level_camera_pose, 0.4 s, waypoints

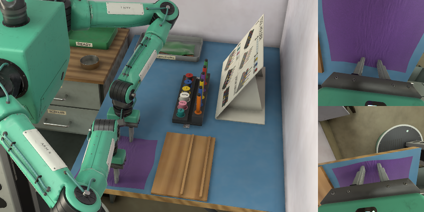R -165 1145 1107, 0 100 0, -98 0 18, 37. L -126 1145 1315, 0 100 0, -98 0 18, 38. Base. Camera 1158, 0 60 80, 100 0 0
R459786527500600500402500518037 L468786579500600500402500518038 B500500500

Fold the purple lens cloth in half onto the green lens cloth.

R459787527499600500402499518032 L468787579500600500402500518031
